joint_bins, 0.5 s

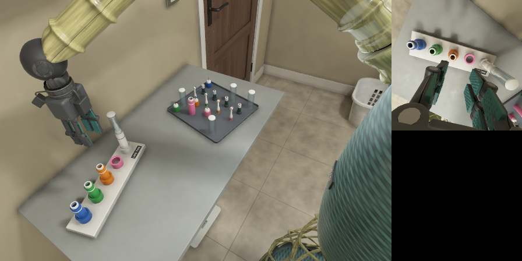R joints 128 -1 39 80 -35 -60 36, 809 108 243, 0 0 -100, 19 -98 0, 41. Torso joints 664. Base. Camera 290 367 724, 37 -59 -72, -88 -46 -7

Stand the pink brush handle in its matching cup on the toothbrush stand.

142 159 114 168 116 144 122 93 128 128 128 128
